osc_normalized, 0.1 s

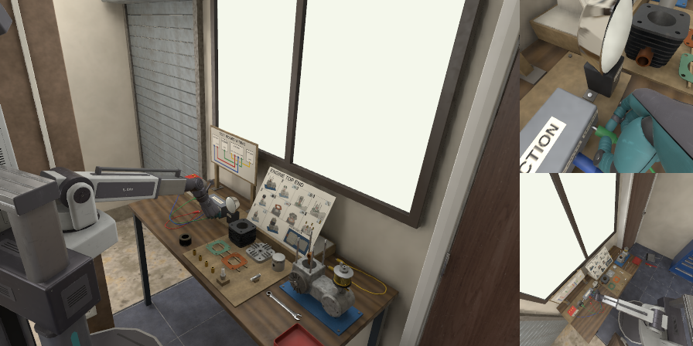R 711 -181 794, 55 18 -82, -32 -86 -40, 0, tips 17 36 104, 19 58 104, 7 33 70, -8 29 64, -18 30 57. Base. Camera -615 -978 1729, 84 35 -40, 40 -92 4

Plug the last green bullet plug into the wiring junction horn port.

[0.002, -0.003, 0.004, 0.008, 0.012, -0.021, 1.00, 0.003, 0.019, -0.016, 0.002, -0.016, -0.016, 0.000, 0.000, 0.000, 0.000, 0.000, 0.000, 0.000, 0.000, 0.000, 0.000, 0.000, 0.000]
